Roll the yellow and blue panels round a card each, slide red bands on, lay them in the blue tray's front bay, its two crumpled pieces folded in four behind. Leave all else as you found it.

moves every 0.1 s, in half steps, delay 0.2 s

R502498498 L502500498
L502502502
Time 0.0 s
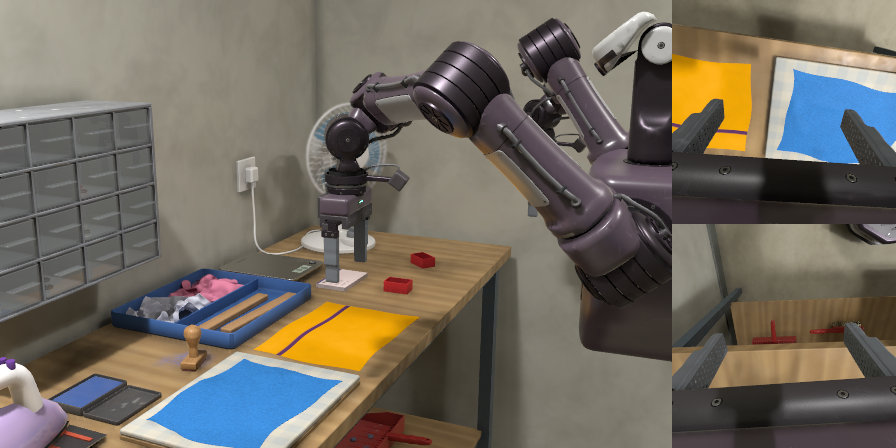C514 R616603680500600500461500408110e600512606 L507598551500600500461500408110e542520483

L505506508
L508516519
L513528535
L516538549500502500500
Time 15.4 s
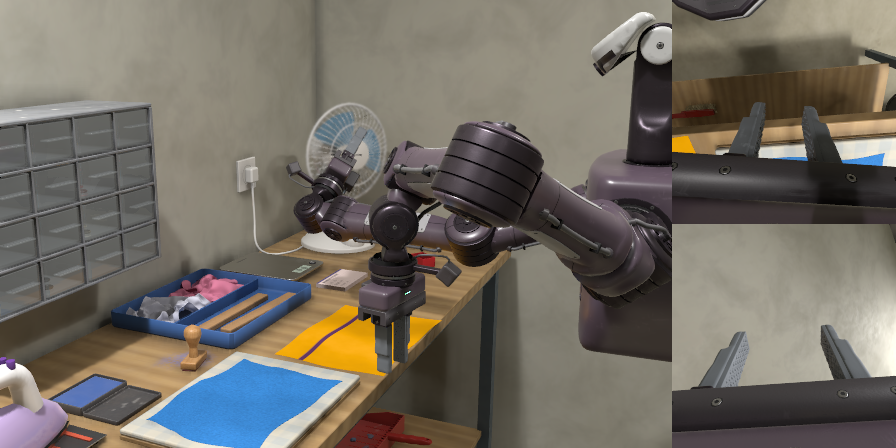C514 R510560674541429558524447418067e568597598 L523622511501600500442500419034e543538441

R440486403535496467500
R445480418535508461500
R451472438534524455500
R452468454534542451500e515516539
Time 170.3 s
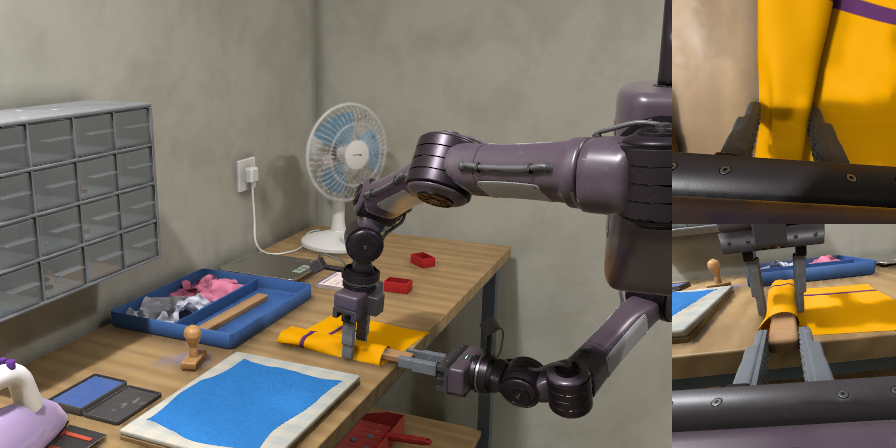C514 R532646573412500547547501588027e648618580 L510648584492600505548500588043e542550516

R497498492502502500500 L499498494500500500497
R499498492
R499498492 L501498494
hold
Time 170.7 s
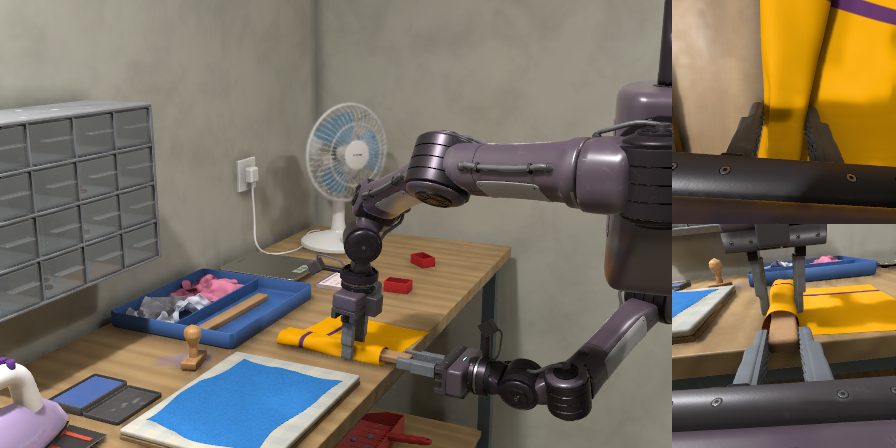C514 R531646572412500548548500588027e647619579 L510648583492600504548500588037e541550516

hold
hold
hold
hold
R500500498
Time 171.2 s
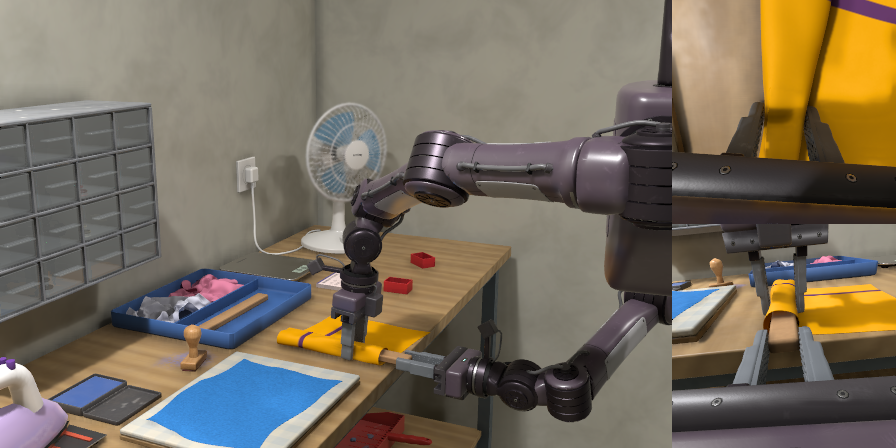C514 R531646571412500548548500588027e647619578 L510648583492600504548500588037e541550515

R500502498 L502498498500500500518
R502502498
R502502498 L502498498500500500535
R502500498500500498500 L504498500
L502496502500500500517
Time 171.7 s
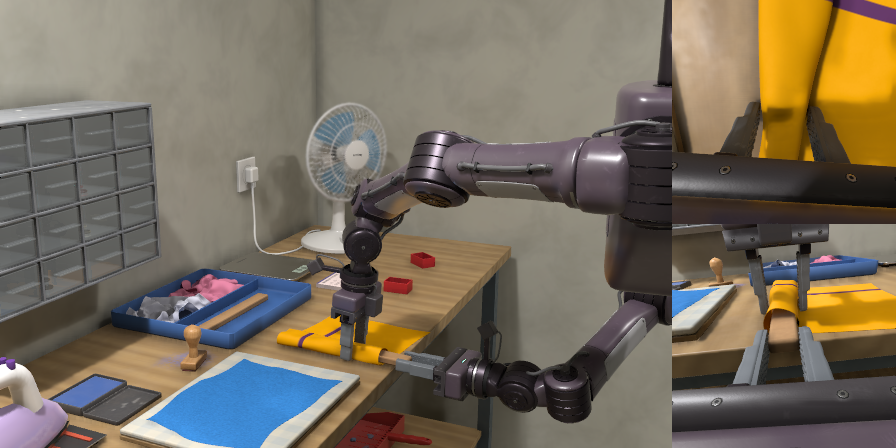C514 R531647571412500548548500588027e647619578 L510648583492600504548500588058e541550516

R502498502 L491496509502500504500
R504500504 L481496516505500508500
R504498504 L476494520505500508500
R504498504500500502500 L478494520505500508505
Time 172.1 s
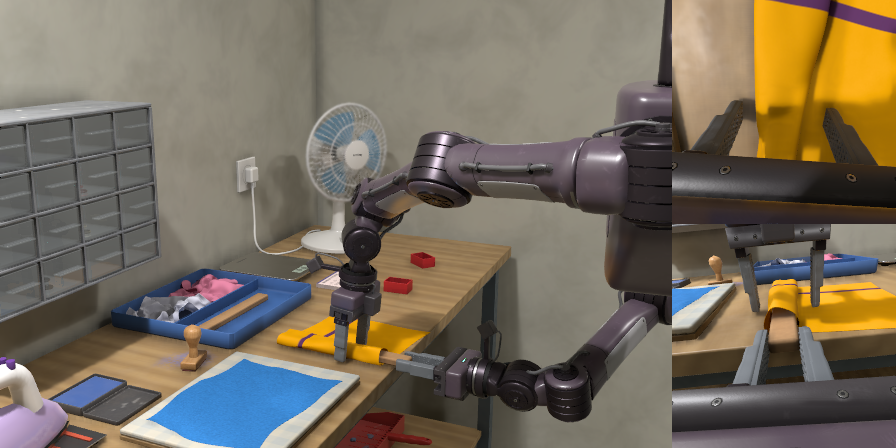C514 R531647572412501548548500588027e647619579 L508648585490599506548500588075e543551517

R504498504 L489496511
R502498504
hold
hold
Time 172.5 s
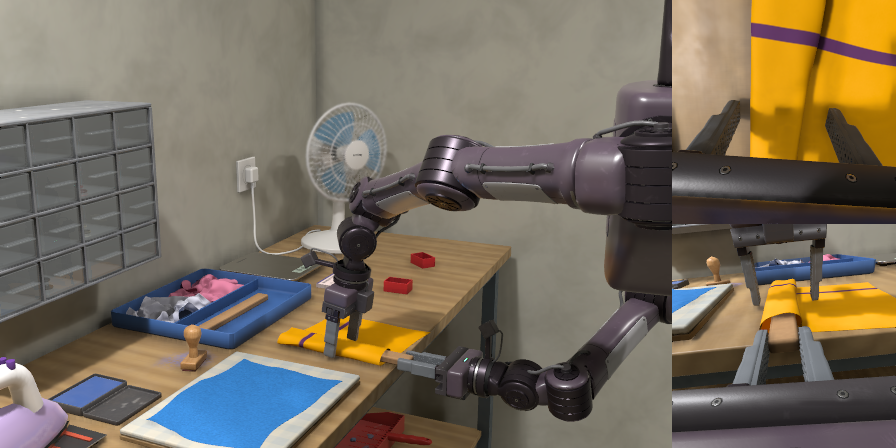C514 R532647573412500548548500588027e648619580 L504647588487599508548500588080e546552520

R502498498
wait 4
L501496494
hold
L502498496
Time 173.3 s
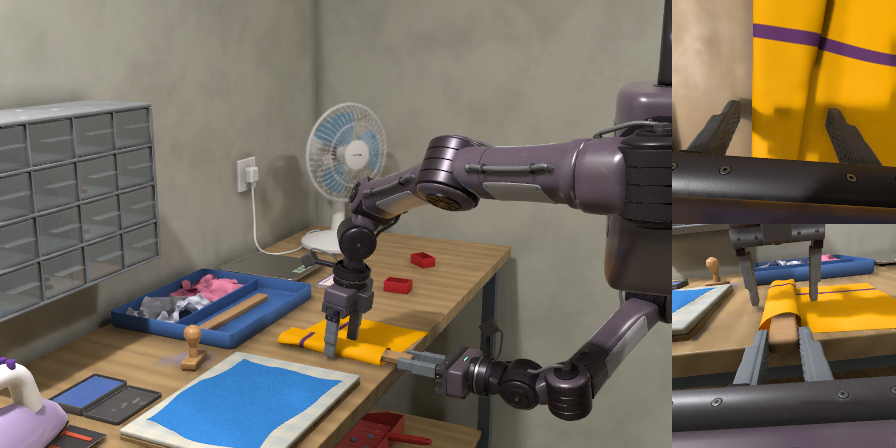C514 R532647573412500548548500588027e648619580 L504647588487599508548500588080e545552520

hold
hold
L500498498503500508497
R502498500 L496498500507500515500
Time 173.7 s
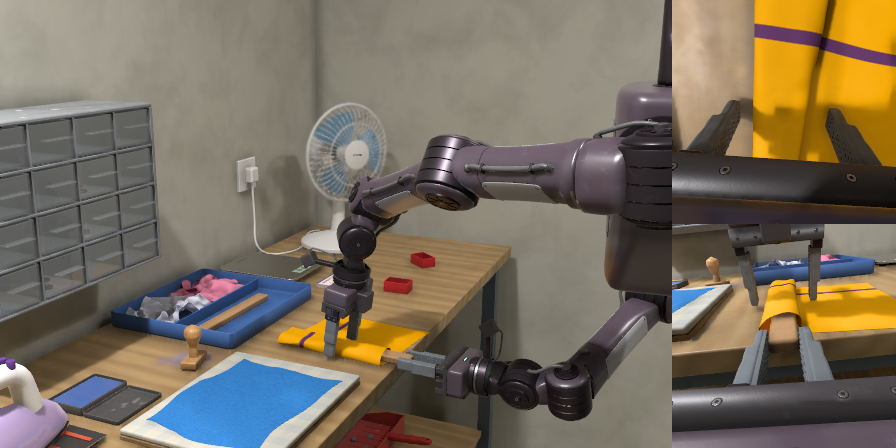C514 R532647573412500548548500588027e648619580 L504647588487599508548500588080e545552520

R502498502 L492496503512500523510
R504498504 L491496507516500527500
R507498507 L481496516514498525503e489508483
R507498509 L472498520510498519500e504526500
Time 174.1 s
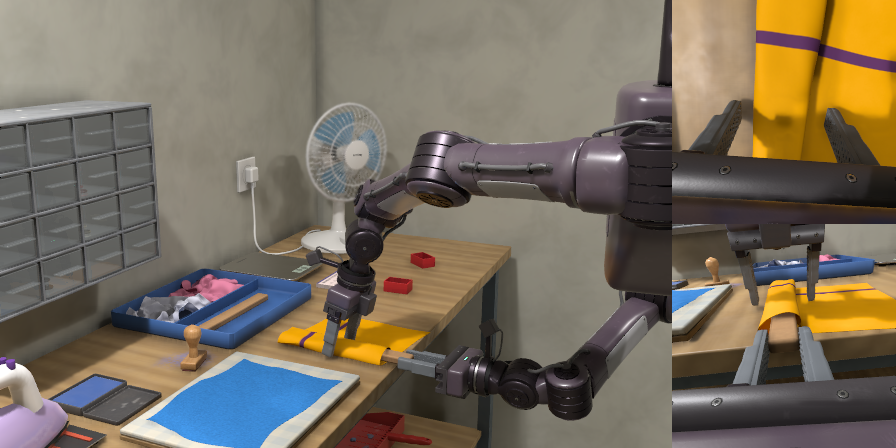C514 R532647574412500548548500588027e648618580 L503647589473595514548501588077e539549514

R505500508 L466502523507498513500e513534509
R504500506 L464502521507498511489e515534511
R504498504 L469500517507498509500e513528509
L479500512505500508500
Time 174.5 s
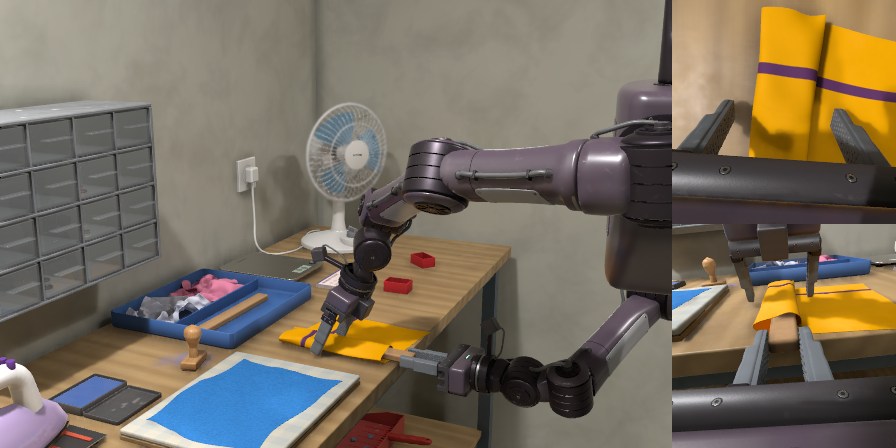C514 R533647575412500548548500588027e649618582 L496647594461590520546501589079e541555514

L490500505
hold
L502498496
hold
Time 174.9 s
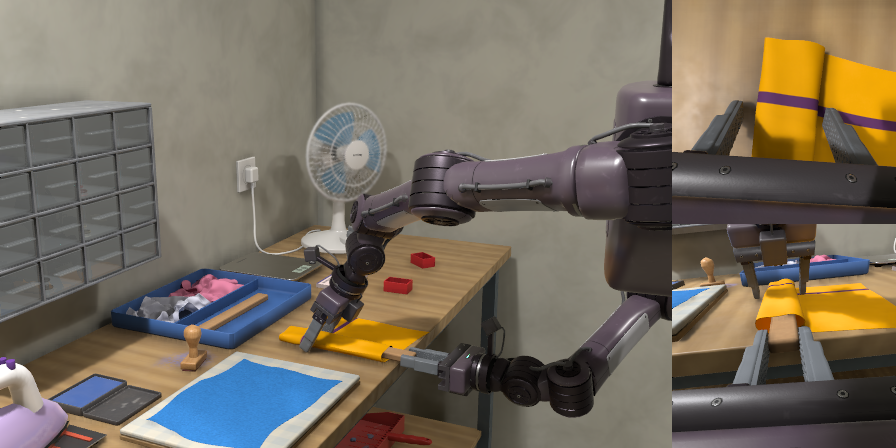C514 R534647576412500548548500588027e649618582 L492648597457588522546500589075e542557516

hold
hold
R500500498 L502498498500500502496
R500500496 L502498496
R497498492 L501498494500500500492
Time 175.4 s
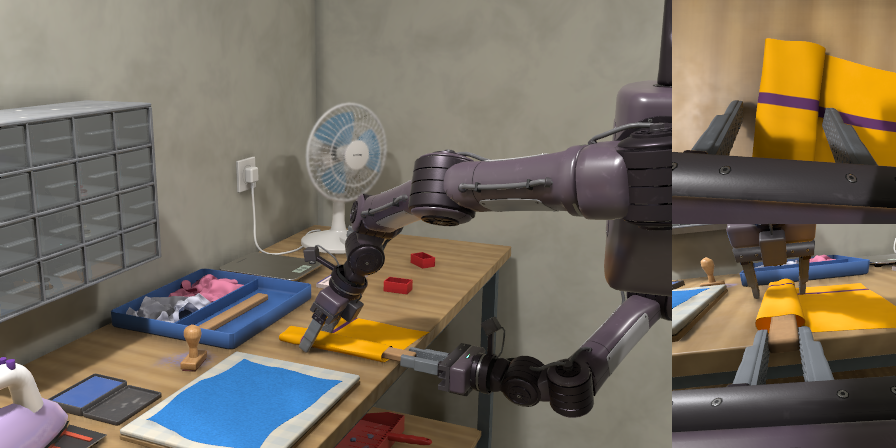C514 R534647576412500548548500588027e649618582 L492648597457587522546500589075e542557515

R497498490 L499498492
R497498490 L499498492500500500496
R497498490 L497498492
R497498490 L497498490500498500496
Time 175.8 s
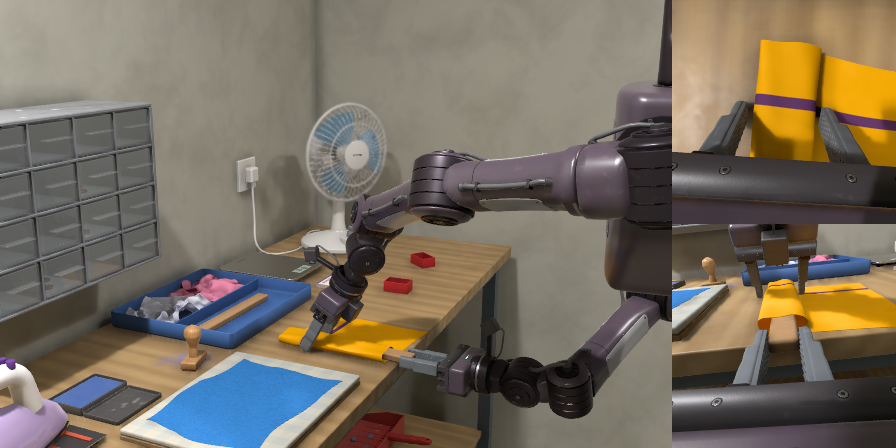C514 R533647575412500548548500588027e649618581 L491648596456587522546501589063e541557515

R497500490
R497500490 L499498492500500500494
R497498490 L499498492
R497498490 L499498492500500500497
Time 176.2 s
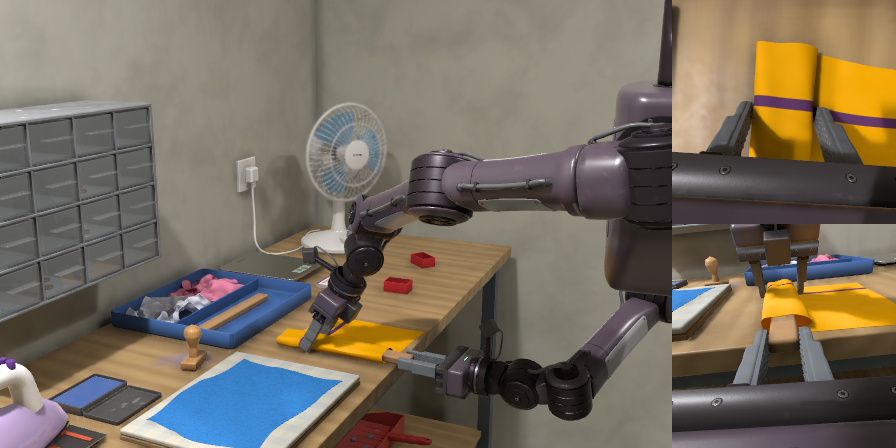C514 R532647573412500548548500588027e648619579 L491648595456587522545501589053e541556514

R497498490 L499498494
R499498492 L499498494
hold
L502498496
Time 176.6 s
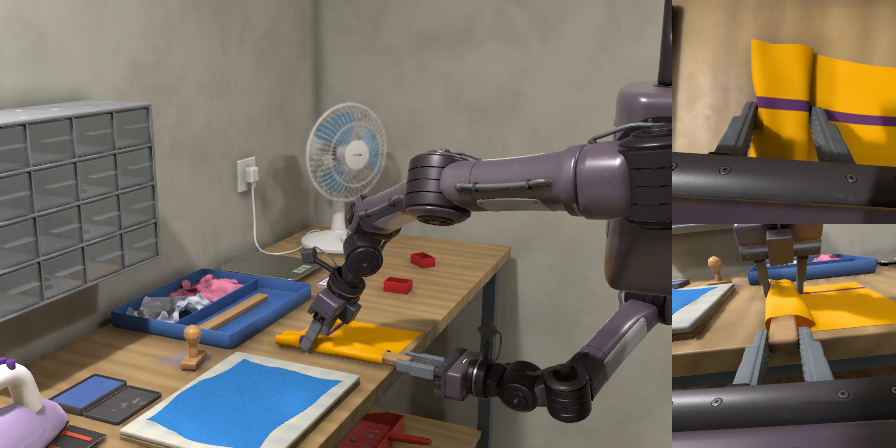C514 R531647571412500548548500588027e647619578 L490648594456587522545501589050e540556513

hold
hold
R500498498 L502494496502500500516
L502490496
R500496498 L502492498500500500500
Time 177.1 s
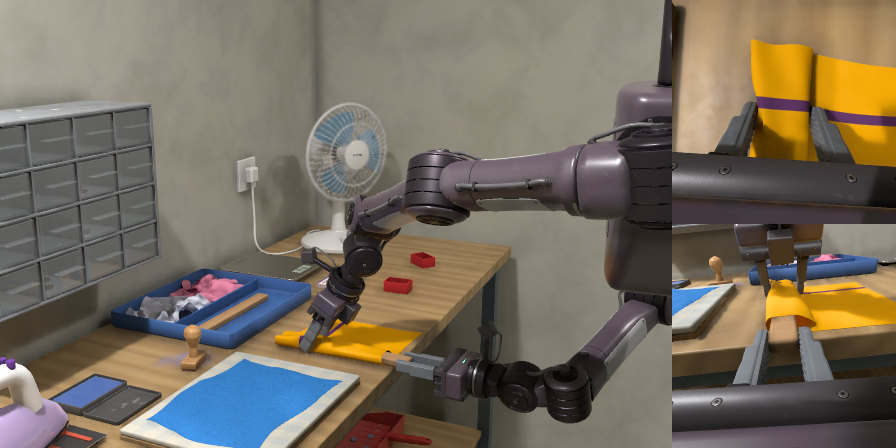C514 R531647571412500548548500588027e647619578 L490648594456587522545501589050e539556512

R502496498 L504496498498500500515
L511500493498500494500
R502498498500498500500 L517500489495500490500
L521500486495500488500
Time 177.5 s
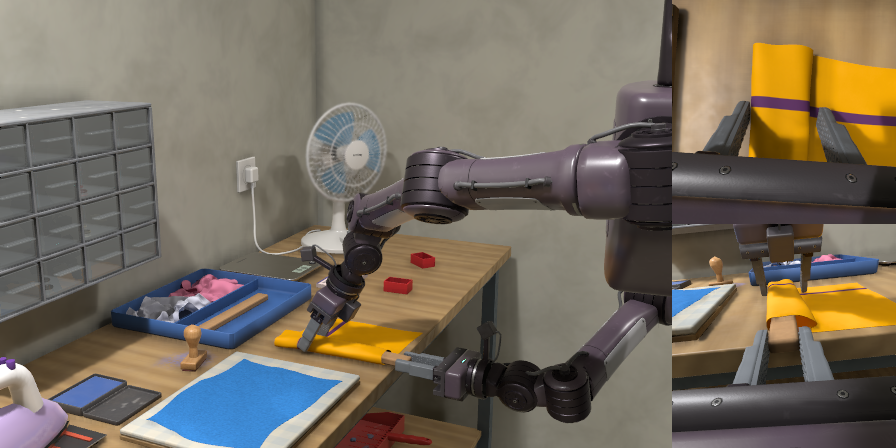C514 R531647571412500548548500588027e647619578 L491647593457588521545501589066e539555512

R502496498 L523500488495500488500
L521502486493500489500
L521502488493500489490
L515500491
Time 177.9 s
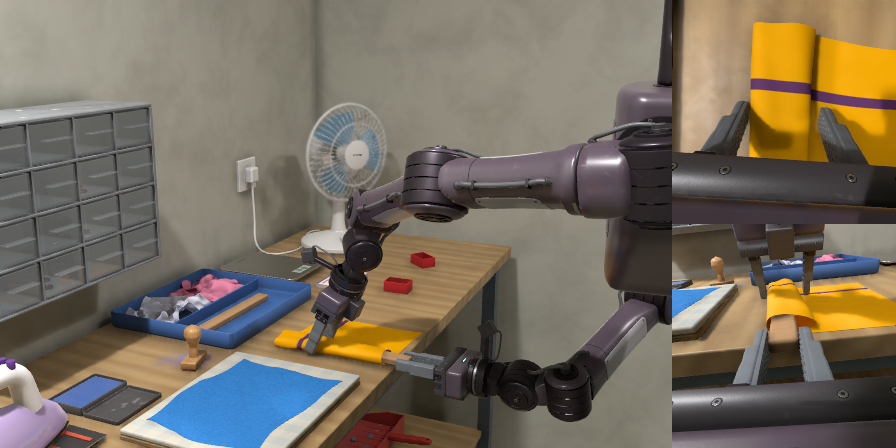C514 R531646571412500547547500588027e647619579 L495647591465592518545500589065e539555513

R500496498 L505498494500500496497
L499498494
R500498496500498500500 L498498494500500500496
L499498494
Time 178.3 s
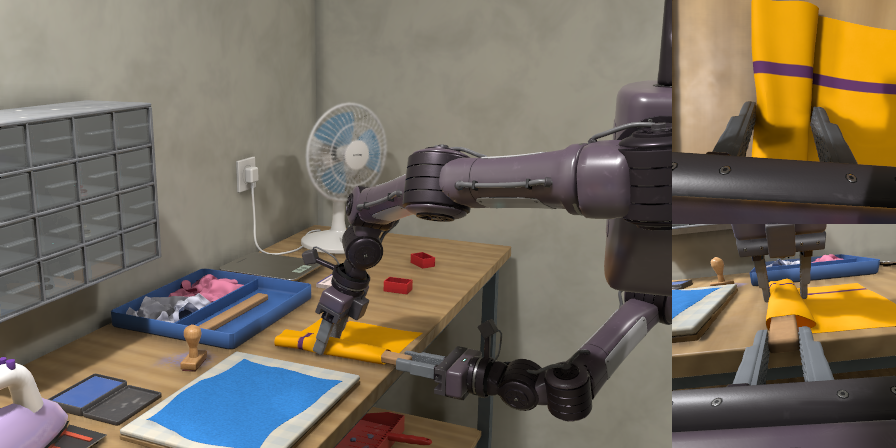C514 R531646571412500547547500588027e647619579 L497647590470594516546500589052e540555513

L499498494500500502497
L499498494
R500498496500498500500 L501498494500500500497
L501498494
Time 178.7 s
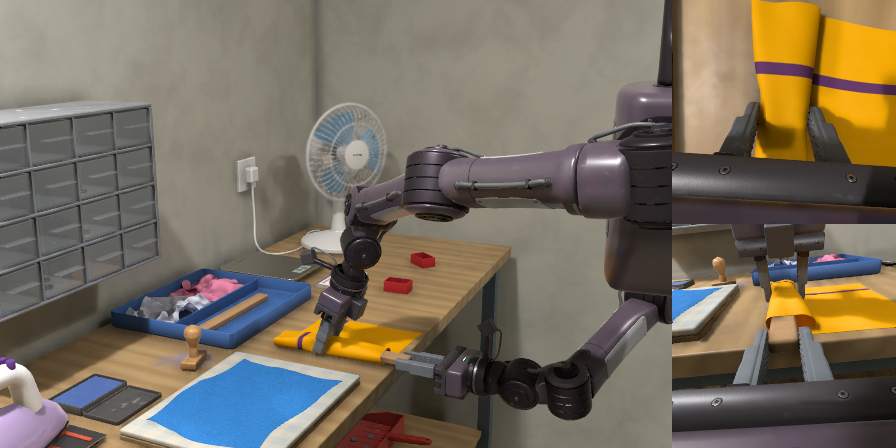C514 R531646571411500546546500589027e647619579 L496648589469594515545500589045e539555512

L501498494500500500497
R502498498 L499498494
L499498494500500500496
hold
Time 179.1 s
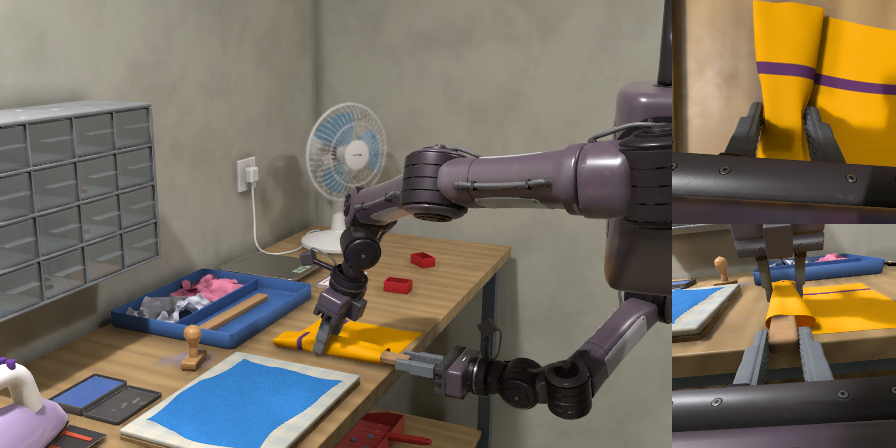C514 R531646571411501546546500589027e647619580 L496648589469594515545500589039e538555512

L500498496
L500498496
hold
hold
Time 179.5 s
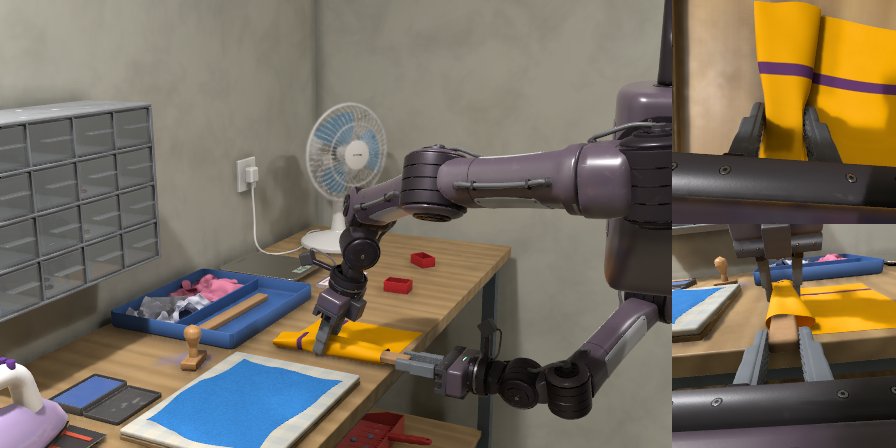C514 R531646570411501546546500589027e647619580 L496648588469594515546500589035e538554511

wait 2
L502498496500500500540
L502496496500500500540
L502496498500500500540
L504498498500500500540
L517498493498500494539
R500500498502498502500 L531498485493500487528
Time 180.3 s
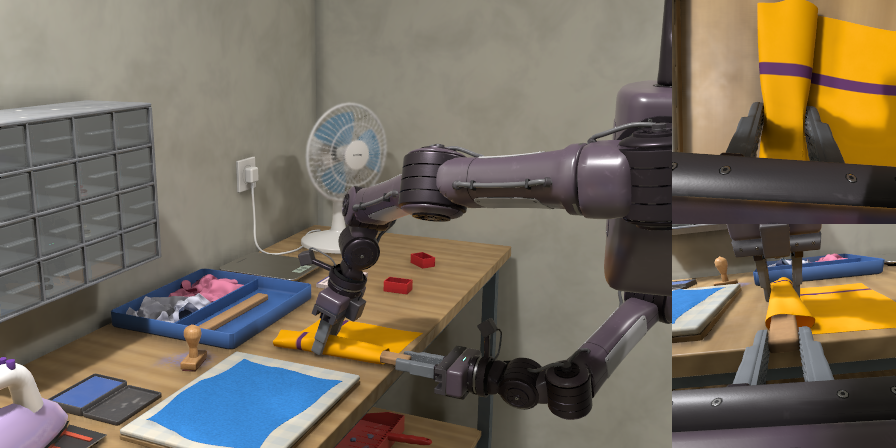C514 R531646570411501546546500589027e647619580 L496647588469594515545501589052e538554511

R500500496 L537498483493500483500
R502500498500498500500 L539498485493500483515
L537498483493500485500
R502500498 L537498483491500485500
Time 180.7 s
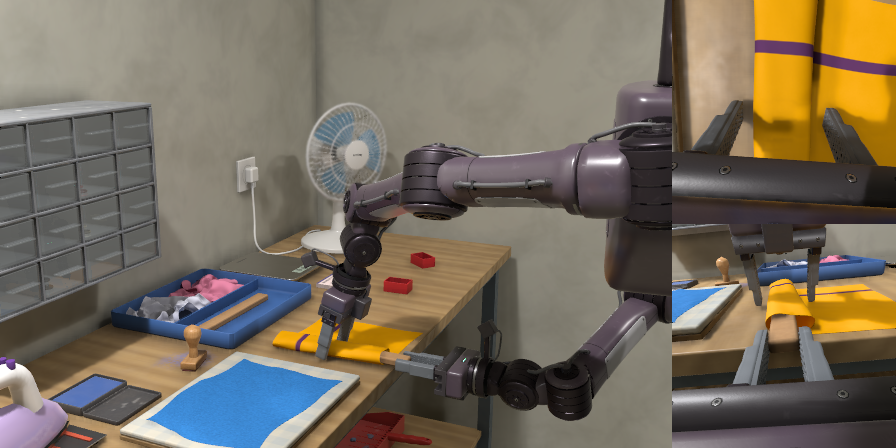C514 R531646570411500545545500589027e647619580 L502647586479597511546500589084e539554512

L535500483493500487500
L535502483495500488500
L532502479495500488500
L532502479493500489503
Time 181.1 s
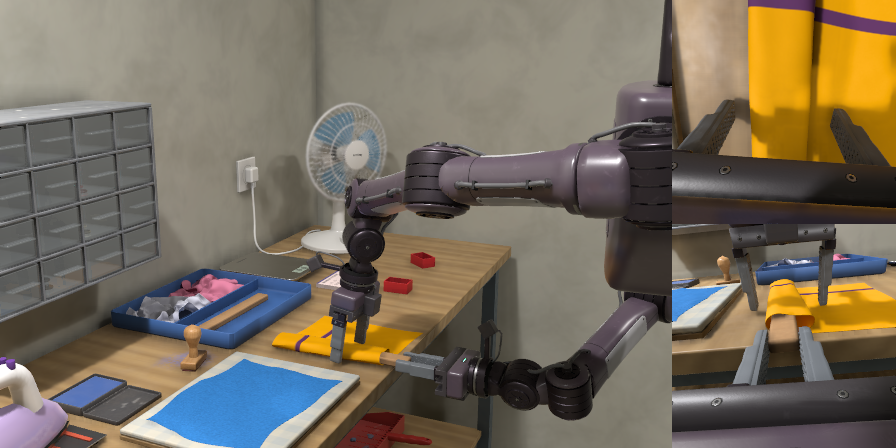C514 R531647570410500544544500590027e647619580 L509648583489599505546500589090e539554512

L532502479493500489500
L531500481495500490500
L519500488498500494500
hold
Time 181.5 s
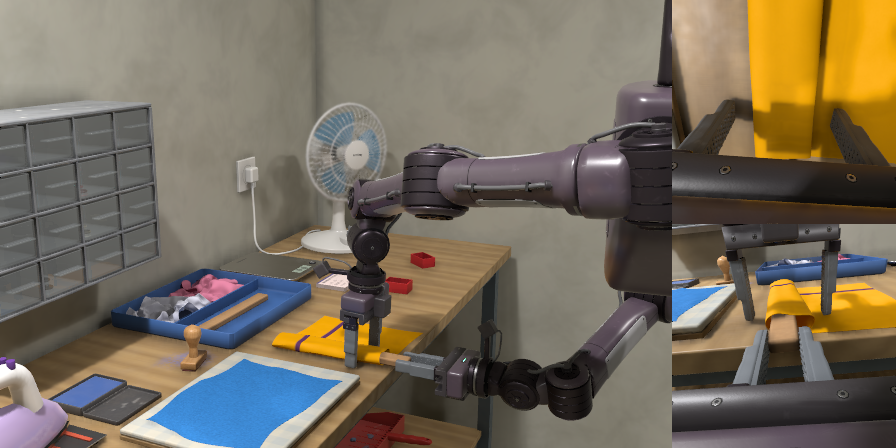C514 R531647570410500544544500590027e647619580 L516648579498600501546500589090e538554511

hold
hold
hold
hold
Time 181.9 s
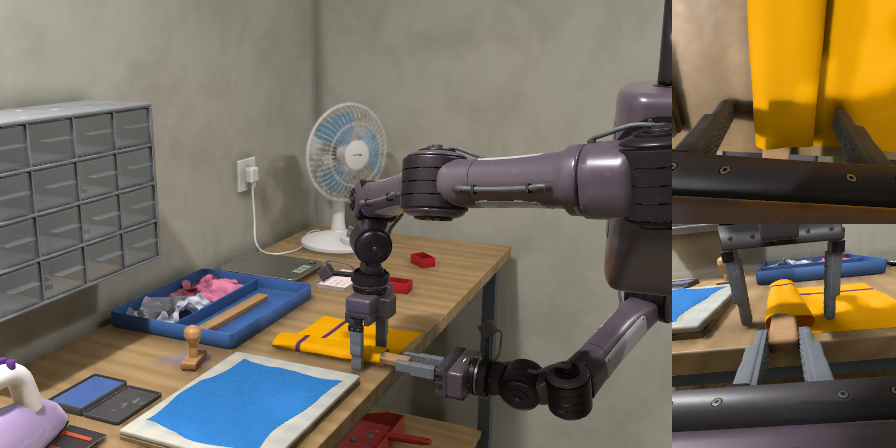C514 R531647570410500544544500590027e647619580 L517648578499600500546500589093e538555511

hold
hold
L500498498
hold
L502498498
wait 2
L502498496500500500471
R502496498 L499498494
hold
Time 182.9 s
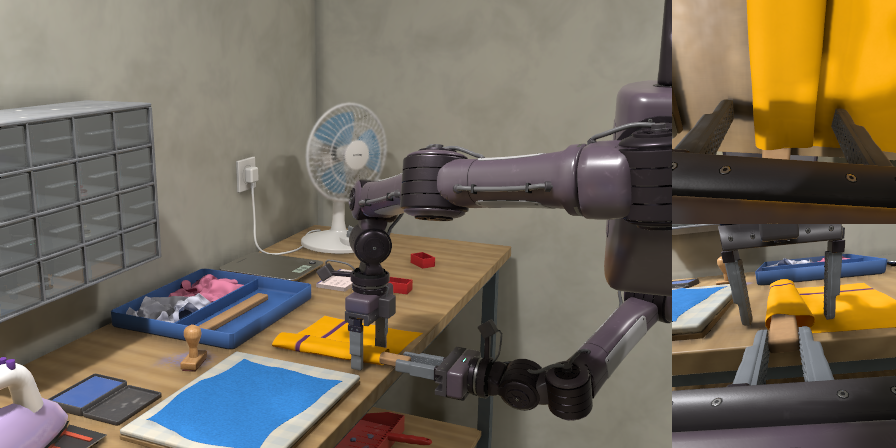C514 R531647570410500544544500590027e647619580 L517648578499600500546500589093e538555512

hold
hold
hold
L499498494
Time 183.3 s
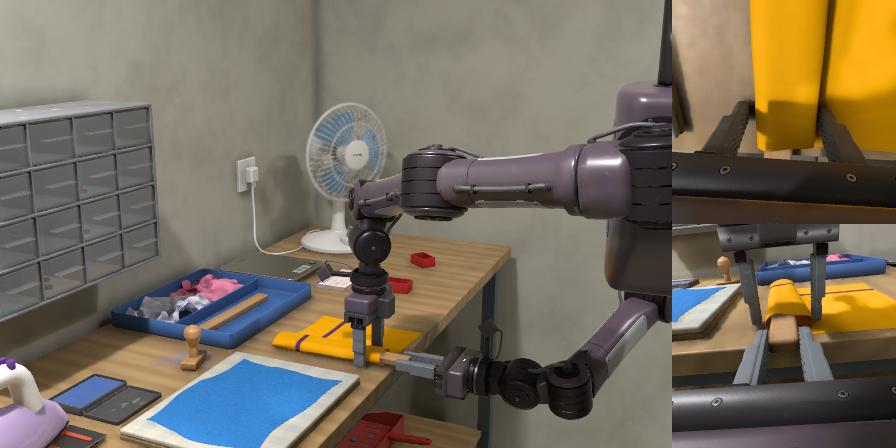C514 R531646570410500544544500590027e647618580 L517648578500600500546500589064e538555511

L499498490
R500498498 L497498488
L497500488
L497500488
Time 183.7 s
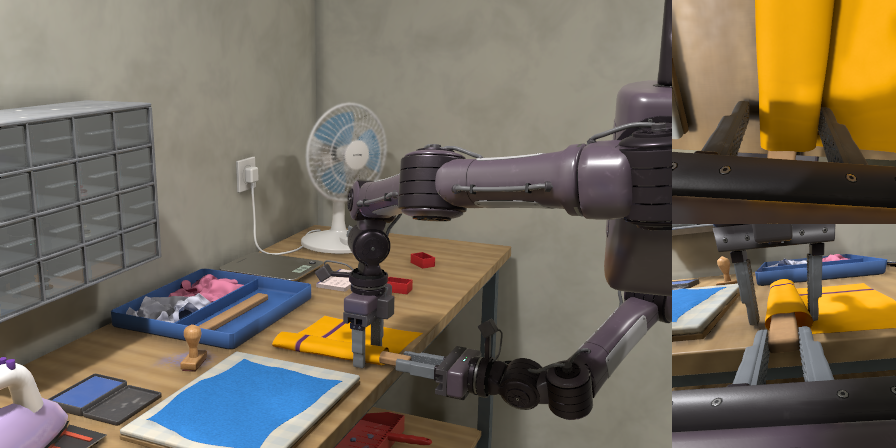C514 R531646570410500544544500590027e647618580 L516648577500600500546500589064e537554510

L499498488
L499498488
L497498488
R499498494 L497498488
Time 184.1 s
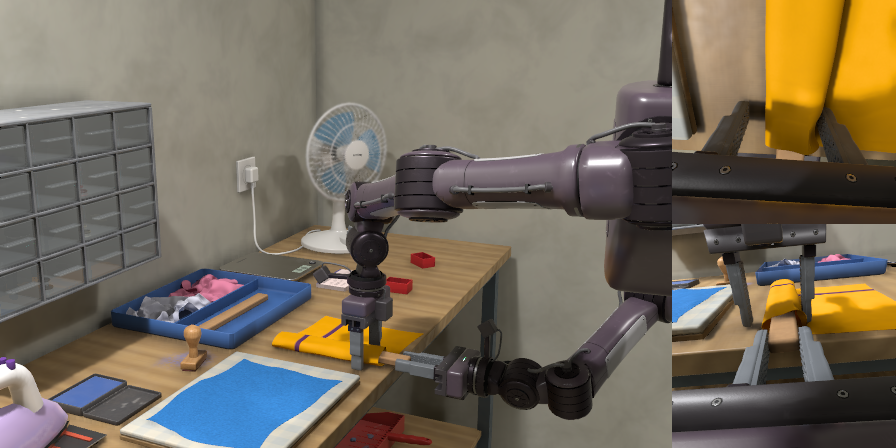C514 R531646570410500544544500590027e647618580 L516649574499600500546500589064e536554508

R497498490500502500500 L497498488
R497498490 L497498490
R497498490 L497498490
R497498490 L499498490
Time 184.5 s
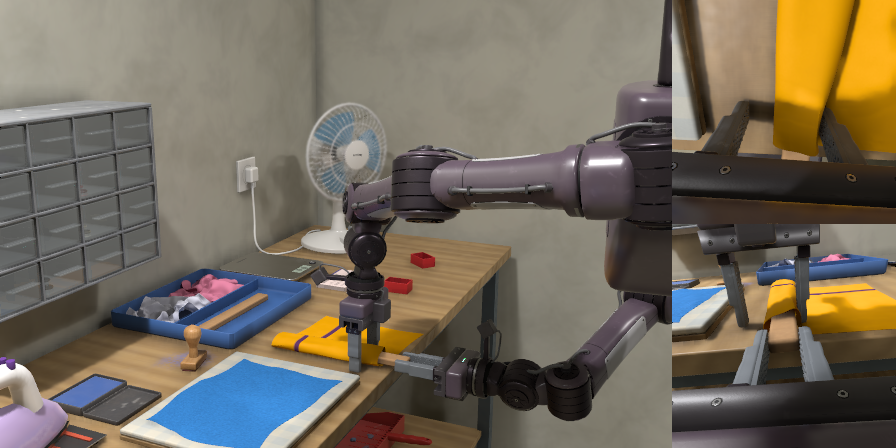C514 R530646569411500545545500589027e647619579 L514649573499600500546500589064e534554506

R497498488500502500500 L499498490
R497500488 L497498488
R497500490 L497498490
R499498494 L499498494
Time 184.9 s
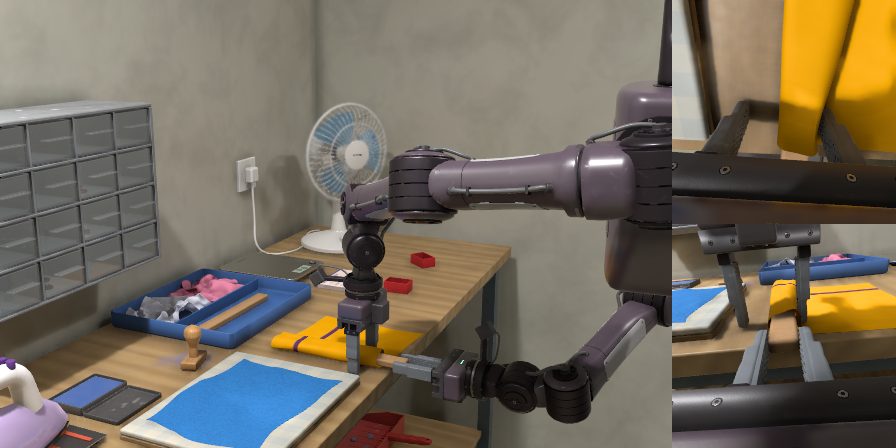C514 R529646567411501546546500589027e645619576 L514648571499600500546500589064e533554504

hold
L502498498
hold
hold
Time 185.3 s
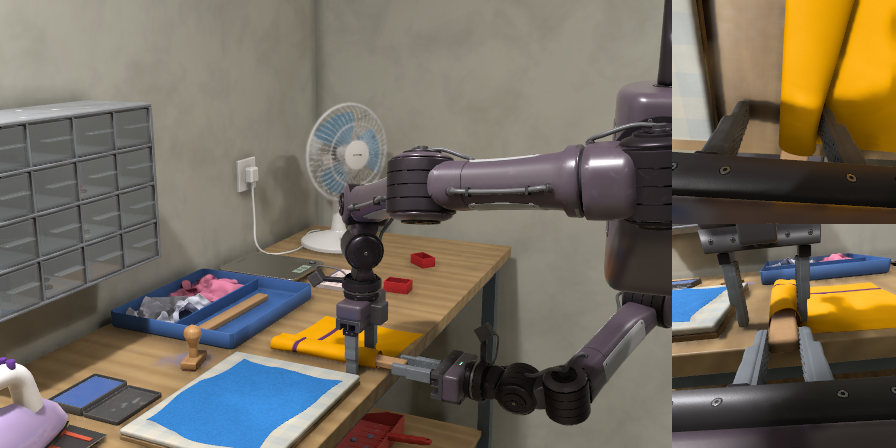C514 R529646566411501546546500589027e645619576 L513648570500600500546500589064e533554503

R500500498500502502500
R500502500
R502502500502500502500
R502502500 L502498500500500500503
L502498506
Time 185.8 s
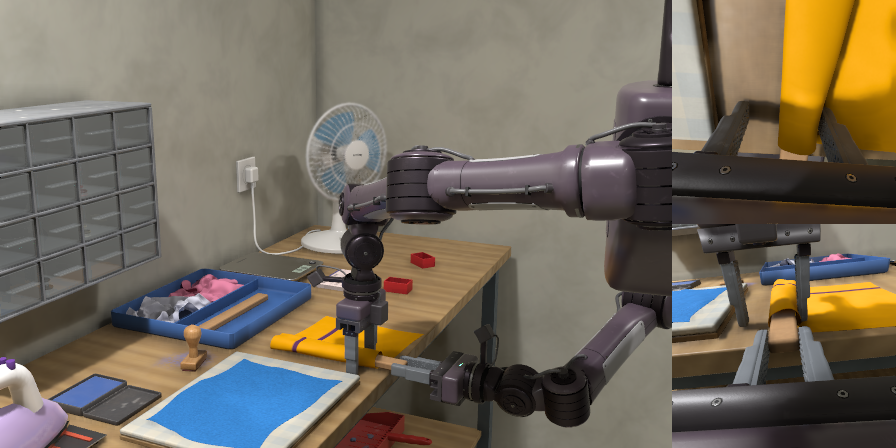C514 R529647566412500547547501588027e644619575 L513648570500600500546500589064e533554503

R502500498500500502500 L503496510500500500506
L503496514
L501496514
L487496515505500508500
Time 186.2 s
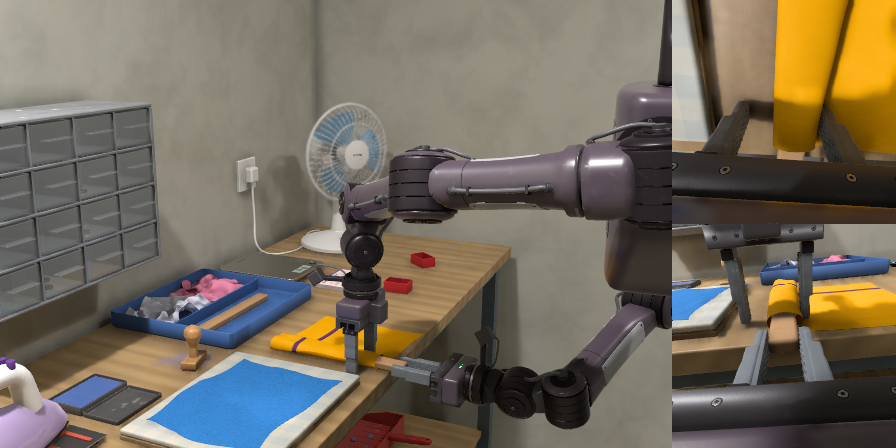C514 R529647566411499546546500589027e644619575 L513648572500600500546500589070e534554506

L471496518507500513500
L461496519507498515500
L460496521509498517500
L462496521509498517500
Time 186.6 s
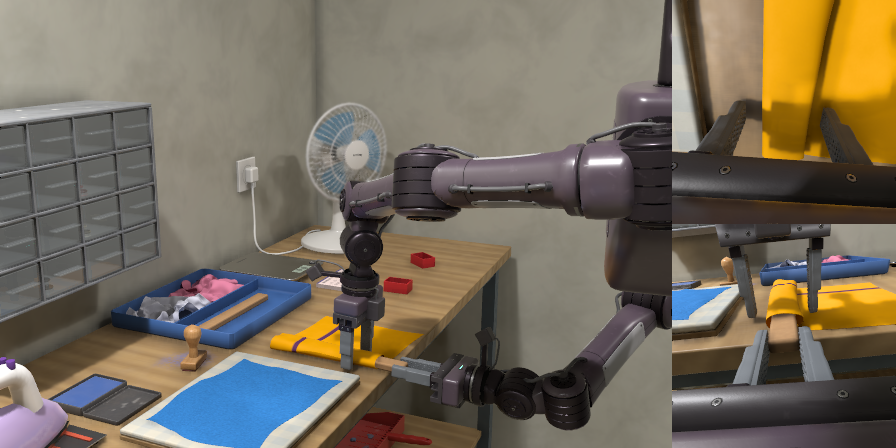C514 R529647566411499546546500589027e644619575 L509648576493600503545500589070e536554508

L463496519509498517500
L465496517507498515500
L467498515505500512500
L467500517505500510500
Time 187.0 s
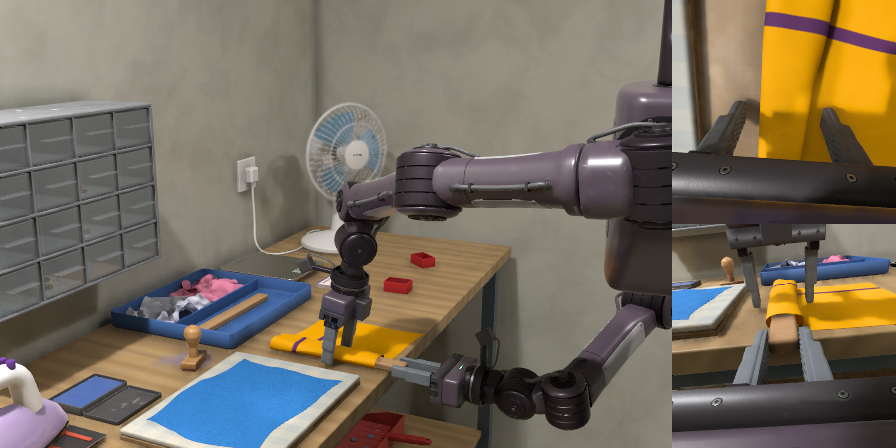C514 R529647566411499546546500589027e644619575 L500647581481598509544500590070e536554509

R500498500 L467500517505500510500
L467500517505500510500
L469498515505498510500
R502498498 L483498507
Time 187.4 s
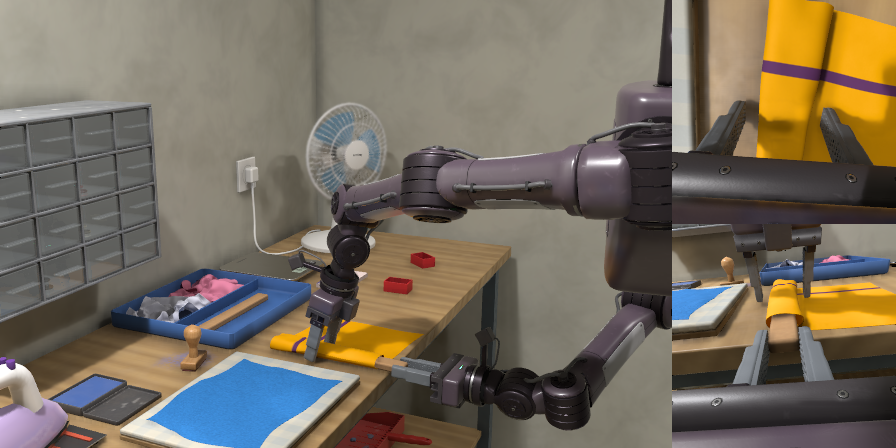C514 R529647566411499546546500589027e644619575 L492648585474596512544501590070e540556513

hold
L499498492
L499498486
L497498486
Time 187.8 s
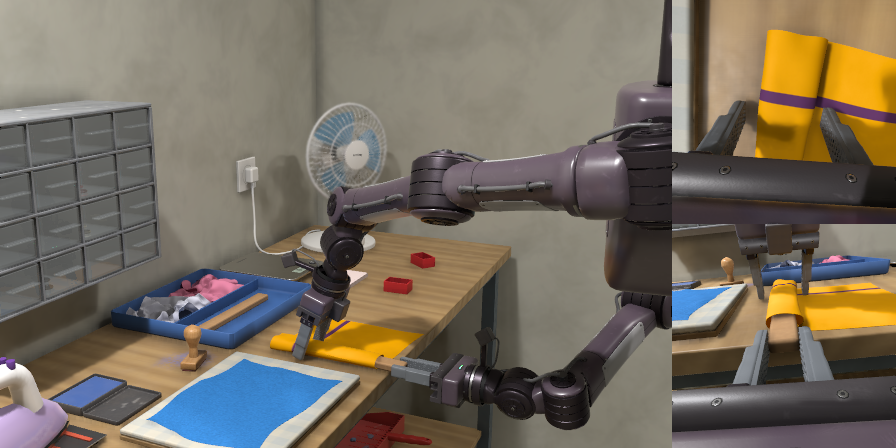C514 R529647566411499546546500589027e644619575 L489648587471595514543501590070e541557514

L497498486
L497498486
L497498486
R502498500500498500500 L499498488
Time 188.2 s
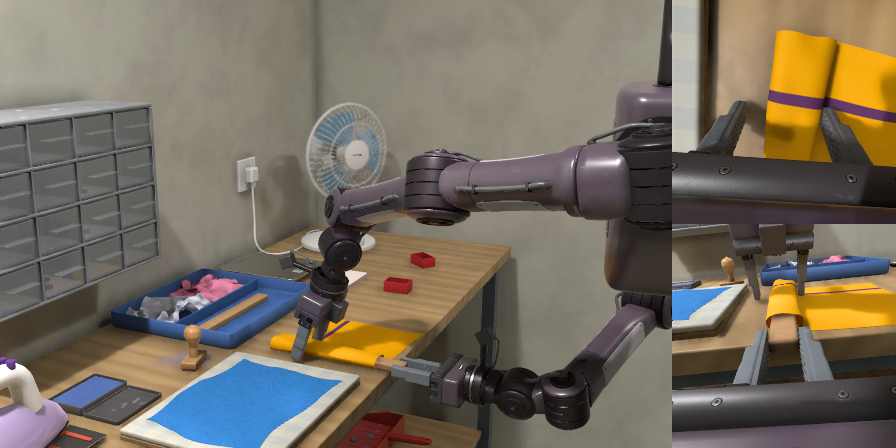C514 R529647566411499546546500589027e644619575 L488648584470595514543501590070e539556511

R502498500500496500500 L497496488
R502498500500494500500 L499498490
R502498500500494500500 L499498488
R502500500500496500500 L499498488
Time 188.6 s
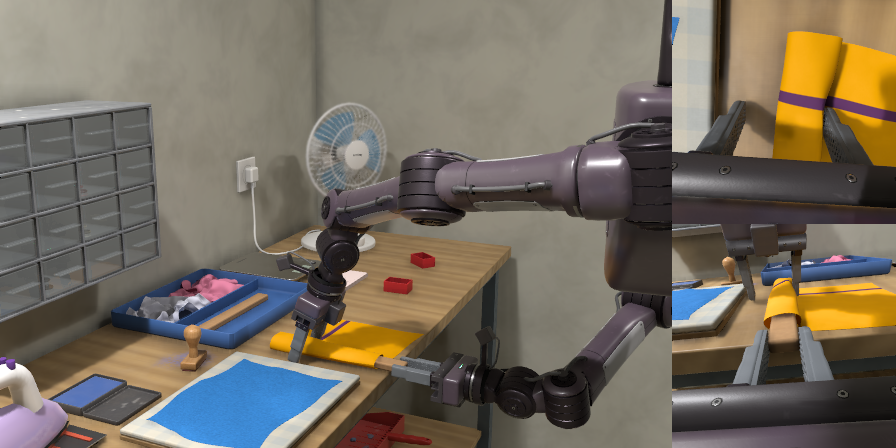C514 R529647566410499545545500590027e645619577 L487648582470595514543500590070e537555509

R502498500500496500500 L497498490
L499498492
hold
hold
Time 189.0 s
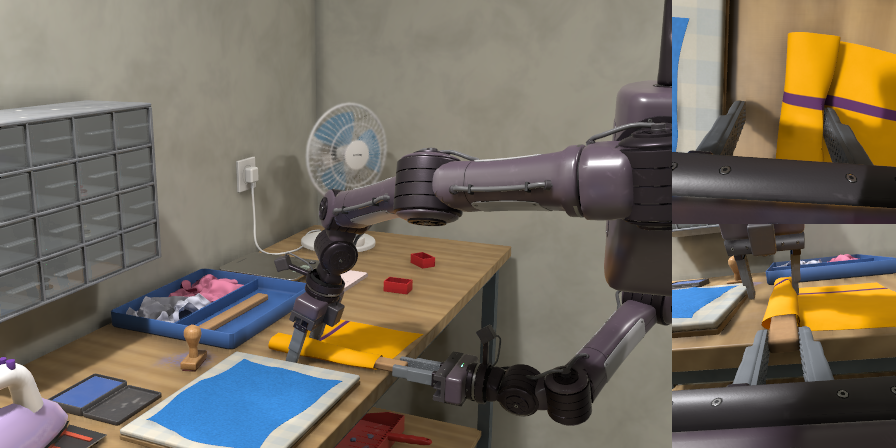C514 R529647566409499541541501591027e646619579 L486648581470595514543500590070e536555508

hold
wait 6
R502500500500502498500
hold
R502498500500502498500
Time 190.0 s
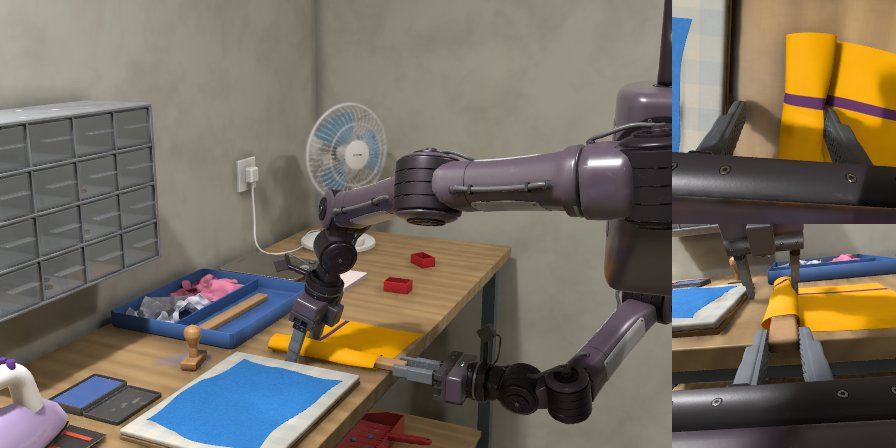C514 R529647566409500541541500591027e646619579 L486648580471595514543500590070e536555508

L506492501
L510484503500500500504
L517466507
R502498498496500500500 L521450506500500502508
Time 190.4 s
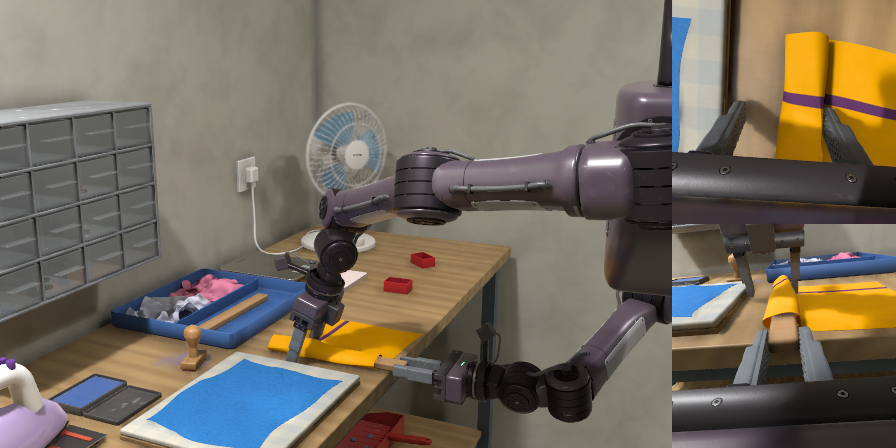C514 R529647567409500542542500591027e646619579 L487646581471595514543500590070e535554508

R502498500484500505500 L522442504
R502496500475500512500 L524440500
R502496500469500515500 L526440494500500498500
R502496500467500515500 L525442490500502496500
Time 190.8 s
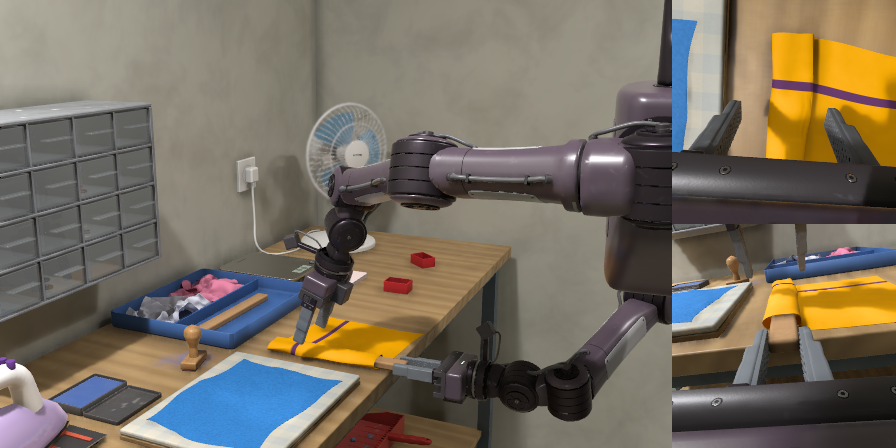C514 R529647567409501542541511590027e647619579 L491635582470594514543501590078e533547505

R502496500467500515500 L525444482498502494500
R502496502469500515500 L526446476498500494503
R502496502469500513500 L526450474498500494500e490468477
R502496502467500513500 L524454474498500494500e495466484
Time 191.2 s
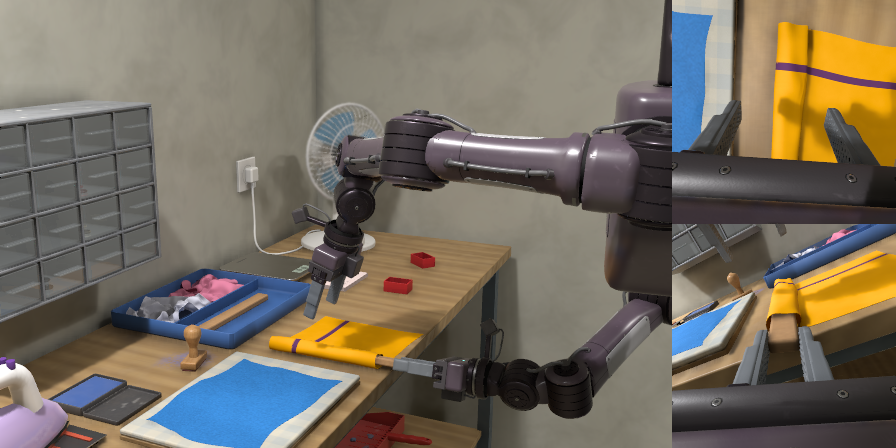C514 R529646567409501542539538584027e649619578 L496622579473595513544500590078e530540500

R504498502467500515500 L518464480498500496500e497474486
R504498504469500515500 L513478485498500496500e499484494
R502498504467502513500 L507488493
R502498504467502515500
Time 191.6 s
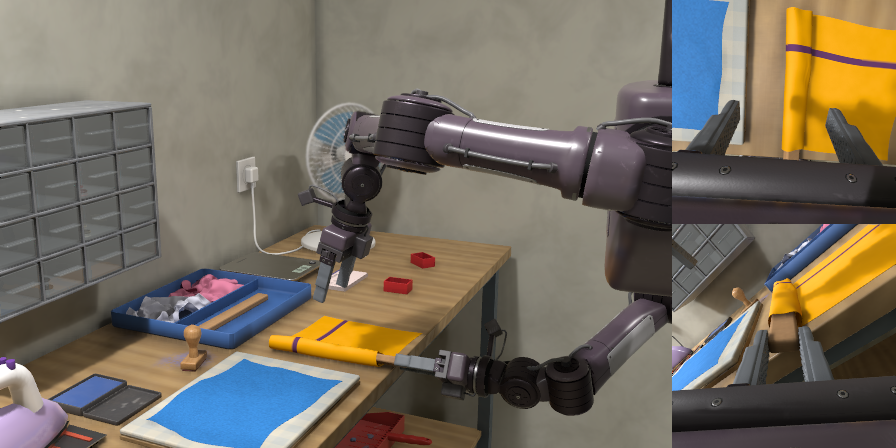C514 R530646568409501541533561572027e651618577 L500615575476596512544500590081e529534496

R504498504467500515500
R504498502469500515500
R504498502469502515500
R502498504467502513500
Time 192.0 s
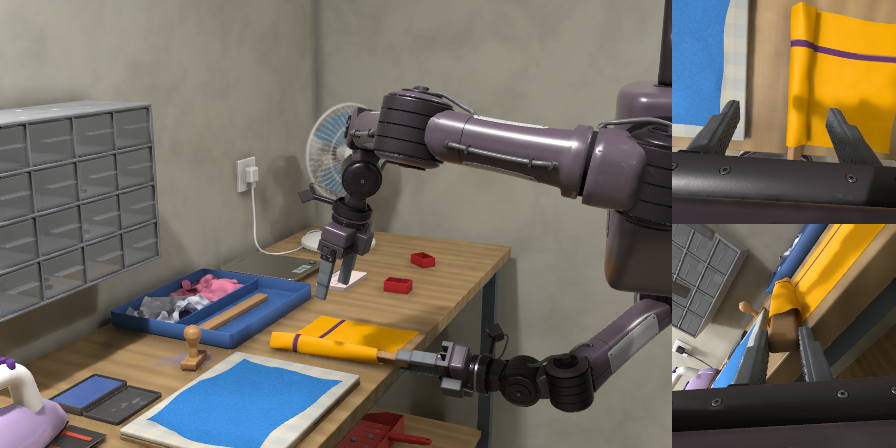C514 R530645569409501541525581554027e653618575 L500614575477597511544500590081e529533496

R502498504467500515500
R504500504469500515500
R504498502469500515500
R502498502467500515500
